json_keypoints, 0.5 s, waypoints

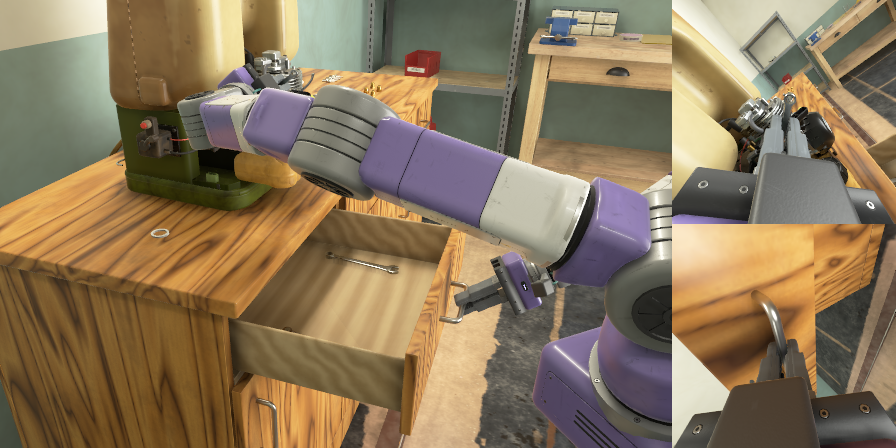R 433 77 741, 37 79 -48, -34 -37 -87, 10. L 699 324 1090, 72 -70 1, -44 -46 -77, 8. Camera -249 623 1315, 82 -36 -44, -39 -92 1
{"right": {"points": [388.1, -18.0, 798.9, 437.6, 82.6, 753.8, 427.6, 71.6, 728.0]}, "left": {"points": [613.0, 407.6, 1089.8, 692.7, 317.3, 1079.7, 705.1, 330.3, 1101.3]}}

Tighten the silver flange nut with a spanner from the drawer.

{"right": {"points": [388.7, -17.6, 798.7, 436.8, 81.3, 749.7, 429.9, 73.8, 732.0]}, "left": {"points": [611.5, 403.9, 1083.9, 693.3, 316.0, 1076.3, 701.3, 324.2, 1092.7]}}
